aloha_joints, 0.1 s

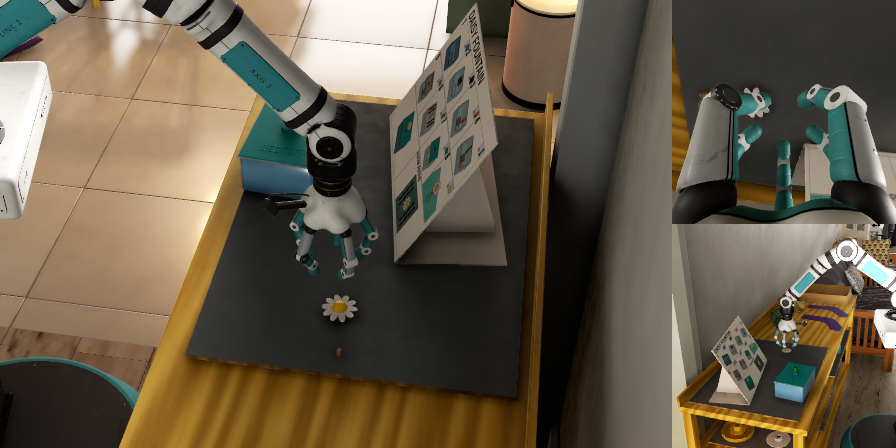R joints 7 46 93 0 42 -50, 635 -72 91, 0 0 -100, 74 67 0, 61, tips 0 -39 146, 37 -12 146, 22 31 146, -23 31 147, -37 -12 146. Torso joints 692. Base. Camera 588 -1390 1338, 3 75 -67, 100 -4 0
[0.127, 0.794, 1.617, 0.008, 0.728, -0.865, 0.39, 0.000, -0.039, 0.146, 0.037, -0.012, 0.146, 0.022, 0.031, 0.146, -0.023, 0.031, 0.147, -0.037, -0.012, 0.146, 0.692, 0.000, 0.000, 0.000]

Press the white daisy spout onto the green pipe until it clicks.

[0.187, 0.842, 1.561, 0.001, 0.737, -0.944, 0.39, 0.000, -0.039, 0.146, 0.037, -0.012, 0.146, 0.022, 0.031, 0.146, -0.022, 0.031, 0.146, -0.037, -0.012, 0.146, 0.693, 0.000, 0.000, 0.000]
